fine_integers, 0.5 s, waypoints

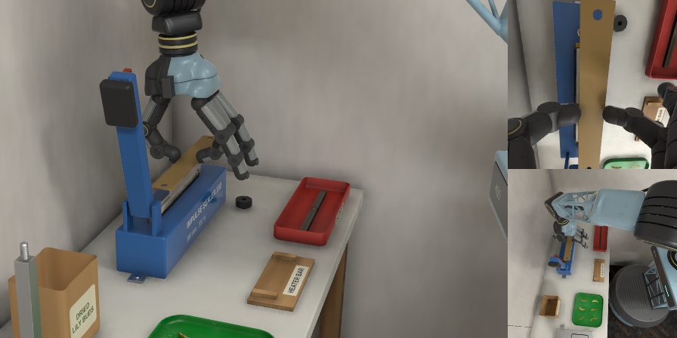R 635 -191 950, -10 1 -100, -98 17 10, 26, tips 0 -26 158, 30 95 176, 0 23 160, -30 96 176. Base. Camera 431 1016 1428, 8 -92 -37, -99 -10 3
63533,-19091,94983,19799,-23524,-1123,2572,0,-2618,15841,3034,9520,17601,0,2285,16037,-3034,9584,17617,0,0,0

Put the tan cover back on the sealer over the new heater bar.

65561,-18068,92875,19749,-23485,-1163,1149,0,-1827,15394,3034,9477,17620,0,996,15426,-3034,9639,17551,-19,-1,-2
